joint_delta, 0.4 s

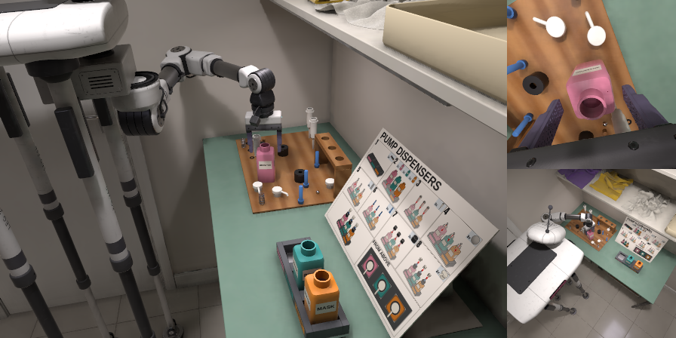R joints -76 98 87 132 82 87 48, 590 60 125, 0 0 -100, -97 24 0, 80. Torso joints 679. Base. Camera 406 -1012 703, 11 85 -52, 98 -17 -6

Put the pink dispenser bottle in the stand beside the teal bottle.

R502489527504527487497500 B500500500
